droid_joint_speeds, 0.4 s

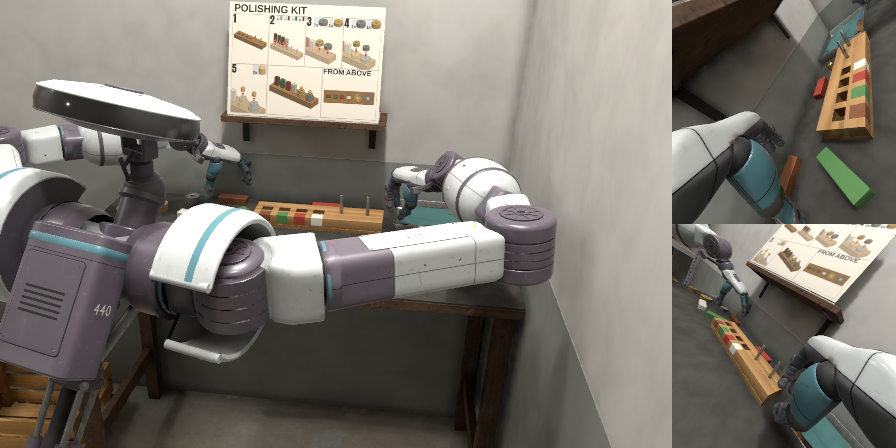R joints -47 122 79 89 127 -32 -40, 882 -249 909, 24 29 -93, 59 71 38, 25, tips 21 35 153, 30 80 155, 5 81 154. L joints 126 56 -91 96 69 -46 14, 898 280 873, 23 9 -97, -84 52 -15, 111, tips 21 8 153, 30 -123 155, 6 -123 154. Torso joints 277. Base. Camera -619 -655 1582, 84 33 -43, 37 -93 3

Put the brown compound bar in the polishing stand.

[0.00, 0.00, 0.00, 0.00, 0.00, 0.00, 0.00, 0.79, 0.000, 0.000, 0.000, 0.000, 0.000, 0.000, 0.000, 0.000, 0.000, 0.00, -0.06, 0.04, -0.20, 0.51, -0.01, -0.87, 0.07, 0.000, 0.000, 0.000, 0.000, 0.000, 0.000, 0.000, 0.000, 0.000, 0.000, 0.000, 0.000, 0.000]
